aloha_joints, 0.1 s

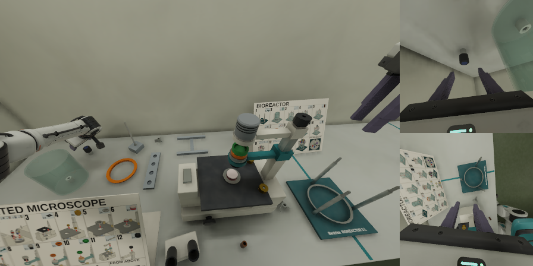R joints 143 58 -130 84 114 -101 120, 450 -420 1152, 0 0 -100, -98 19 0, 42. L joints 78 43 -112 44 51 -58 -82, 617 645 855, 24 70 -67, -94 33 1, 73. Torso joints 389. Base. Head 2 42. Camera 153 3 1364, 74 3 -67, 4 -100 0
[1.367, 0.749, -1.947, 0.764, 0.892, -1.012, -1.436, 0.57, 2.499, 1.015, -2.262, 1.462, 1.996, -1.758, 2.089, 0.33, 0.389, 0.000, 0.000, 0.000, 0.038, 0.735]

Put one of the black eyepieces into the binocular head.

[1.337, 0.726, -1.942, 0.721, 0.893, -0.987, -1.430, 0.57, 2.498, 1.014, -2.262, 1.461, 1.996, -1.757, 2.089, 0.33, 0.389, 0.000, 0.000, 0.000, 0.037, 0.735]
